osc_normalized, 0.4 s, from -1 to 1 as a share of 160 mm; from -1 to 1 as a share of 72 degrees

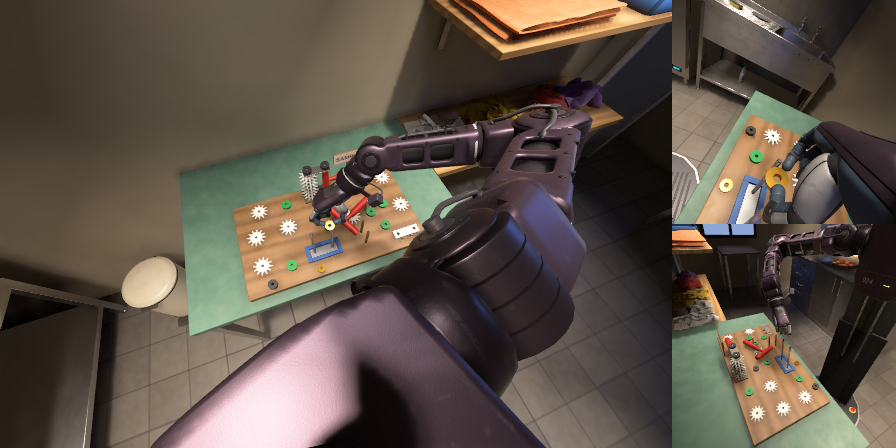R 326 -207 194, -19 12 -98, 55 84 -1, 9, tips 15 23 91, 15 53 92, 5 37 57, -8 35 50, -18 34 46. Base. Head -39 62. Camera 99 -45 712, 37 -30 -88, -64 -77 0

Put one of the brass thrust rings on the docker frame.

[0.112, 0.144, -0.098, 0.035, 0.133, 0.394, 0.94, 0.000, 0.020, -0.006, 0.002, -0.018, -0.003, 0.000, 0.000, -0.010, 0.000, 0.003, -0.009, -0.002, 0.000, -0.010, 0.000, 0.000, 0.000, 0.000, 0.000]
